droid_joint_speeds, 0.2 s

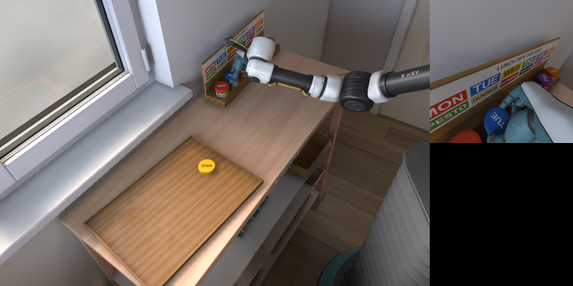R joints 38 31 64 -9 -72 91, 580 -595 65, 46 -3 -89, -6 -100 0, 31, tips 15 13 125, 14 74 125, 6 45 63, -10 43 56, -22 41 51. Torso joints 336. Base. Camera 555 458 848, 8 -67 -74, -100 -3 -8

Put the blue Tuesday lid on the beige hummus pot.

[0.01, 0.00, -0.01, 0.00, 0.00, 0.00, 0.83, -0.006, -0.035, 0.007, -0.003, 0.031, 0.009, 0.000, 0.000, 0.000, 0.000, 0.000, 0.000, 0.000, 0.000, 0.000, 0.000, 0.000, 0.000, 0.00]
